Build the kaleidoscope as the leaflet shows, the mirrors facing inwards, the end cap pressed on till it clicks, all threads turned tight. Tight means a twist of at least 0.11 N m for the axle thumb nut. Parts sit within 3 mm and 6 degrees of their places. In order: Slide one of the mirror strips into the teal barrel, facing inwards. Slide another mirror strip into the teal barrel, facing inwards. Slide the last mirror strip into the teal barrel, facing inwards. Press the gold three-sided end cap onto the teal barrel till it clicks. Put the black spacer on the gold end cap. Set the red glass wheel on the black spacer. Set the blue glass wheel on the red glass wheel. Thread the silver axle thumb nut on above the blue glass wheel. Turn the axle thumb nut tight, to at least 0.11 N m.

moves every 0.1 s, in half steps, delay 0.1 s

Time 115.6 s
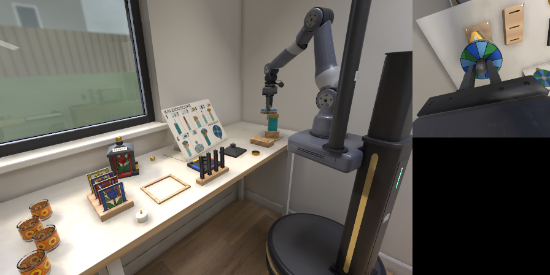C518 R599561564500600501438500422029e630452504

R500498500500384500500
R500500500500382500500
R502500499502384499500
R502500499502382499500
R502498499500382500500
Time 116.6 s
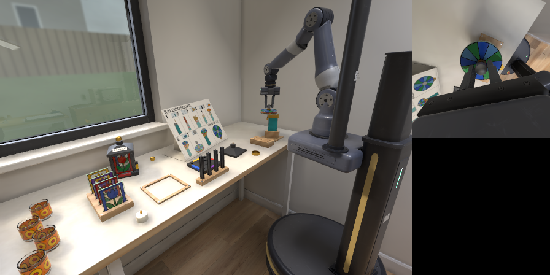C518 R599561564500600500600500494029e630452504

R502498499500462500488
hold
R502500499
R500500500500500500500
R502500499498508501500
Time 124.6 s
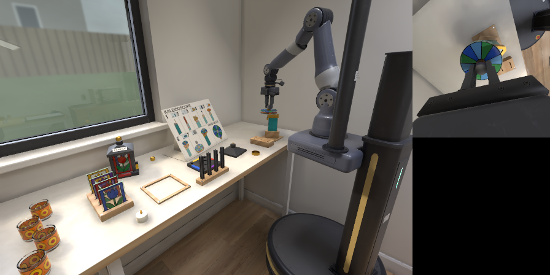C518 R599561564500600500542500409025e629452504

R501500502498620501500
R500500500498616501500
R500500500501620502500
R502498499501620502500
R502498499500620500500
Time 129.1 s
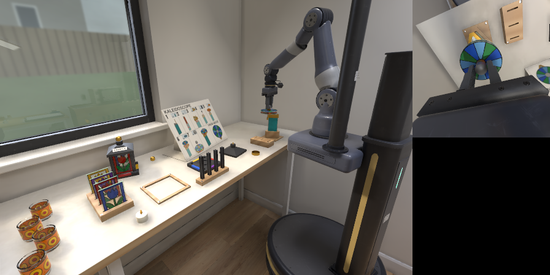C518 R599562564500600500432500427029e629452504

R502498499500432500500
R503498500500466500488
R503500500500488500500
R500500500
hold
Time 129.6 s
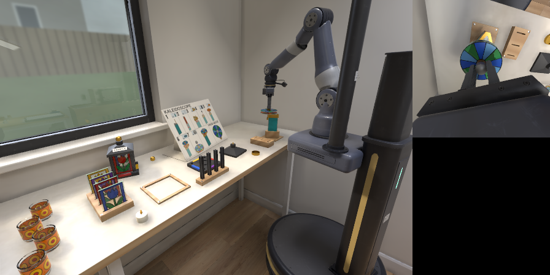C518 R599561564500600500469500405025e629452504

R502500499500508500500
R502500499500546500500
R502500499500588500490
R500500500500606500500
R500500500500610500500
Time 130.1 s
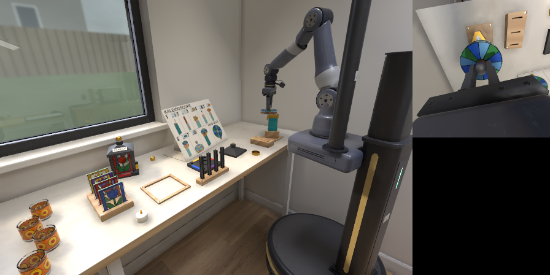C518 R599561564500600500432500427025e629452504

R502500499500614500500
R502500499500612500500
R502500499500610500500
R500500500500608500500
R502500499501596502500
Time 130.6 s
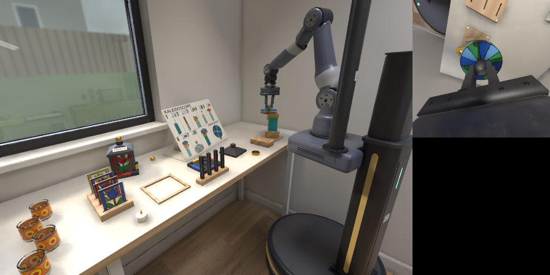C518 R599562564500600500403500523024e629452504

R503500500501580502500
R503500500500574503500
R500500500498572501500
R500500500500562500500
R500500500500554500500
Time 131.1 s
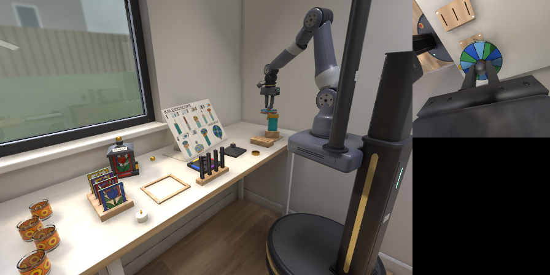C518 R599562564500600500442500582024e629452505

R500500500500552500500
R500500500500548500500
R500500500501530502500
hold
R503500500
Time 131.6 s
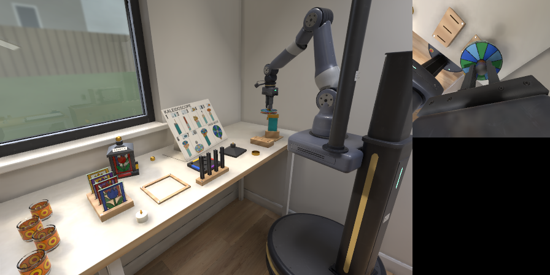C518 R599562564500600500474500597025e629452505

hold
R503500500500502500515
hold
hold
hold
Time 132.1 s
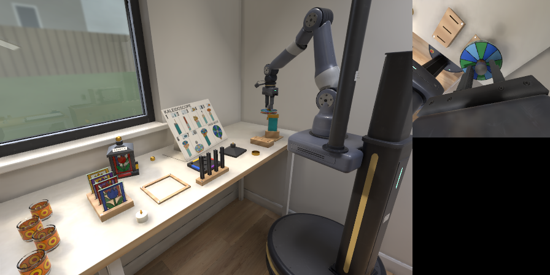C518 R599562564500600500475500597040e629452505

R500496500
R500482500
R502466499
R503442498
R503422495
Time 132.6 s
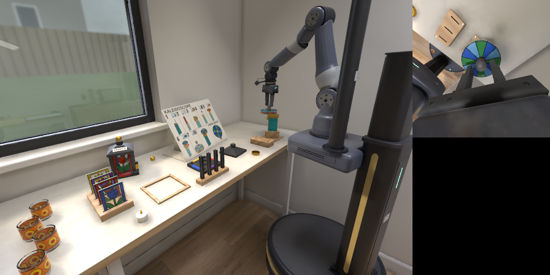C518 R599557564500600500475500597040e630451503

R511412481
R518414465
R526430452
R529448447
R525466457
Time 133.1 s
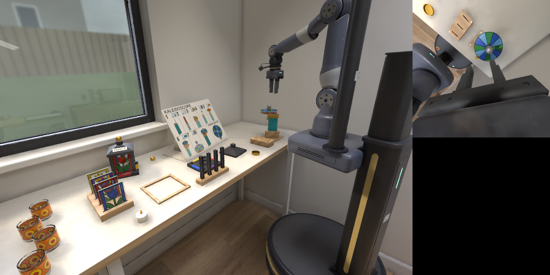C518 R603536555499600500475499597040e638447487

R516480475
R507490489
hold
hold
hold
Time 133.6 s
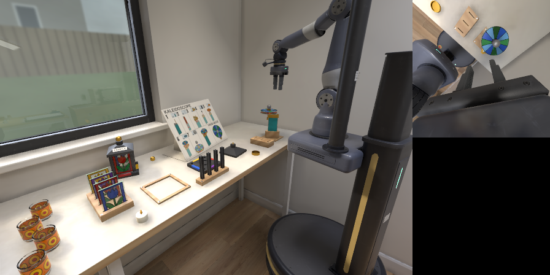C518 R606532550500600500475500597040e642446480

hold
hold
hold
hold
hold
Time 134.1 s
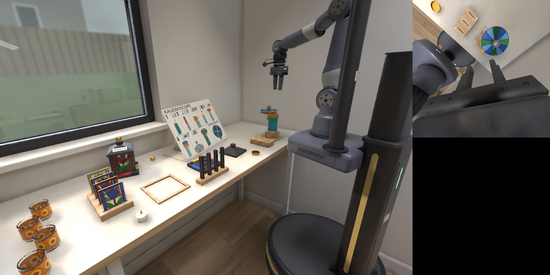C518 R606532550500600500475500597040e642446480

hold
hold
hold
hold
hold
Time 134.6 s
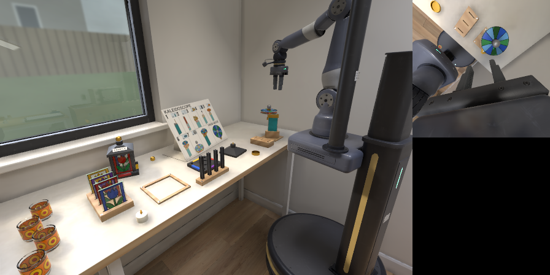C518 R606532551500600500475500597040e642446480

done
